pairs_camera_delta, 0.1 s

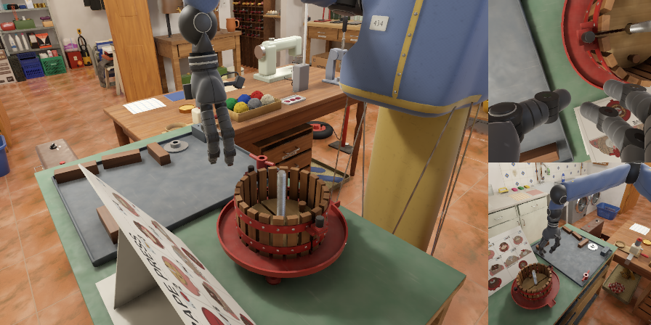R -64 -28 726, 10 93 35, 32 30 -90, 24, tips 0 -10 175, 15 50 180, -15 24 179. Base. Camera 520, -4 -87 -49

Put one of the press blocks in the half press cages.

position x=-59 y=+15 z=+6 rotation rx=+1.0 ry=+9.7 rz=+7.1 grip=+5 thumb thumb_x=+0 thumb_y=+0 thumb_z=+0 index index_x=+0 index_y=+5 index_z=-1 middle middle_x=+0 middle_y=+6 middle_z=+1 | base forward=+0 left=+0 turn_left=+0.0
